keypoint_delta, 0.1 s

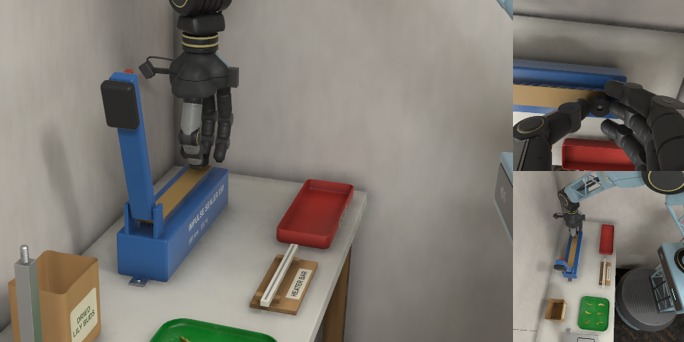R -80 496 1316, 1 100 0, 23 -1 97, 24, tips 0 -22 176, 30 16 177, 0 25 179, -30 15 176. Base. Camera 1428, 1 37 93, 100 -3 0

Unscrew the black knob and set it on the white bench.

R503501501516500514483501485t500511496i500500500m500489497r500500500 B500500500
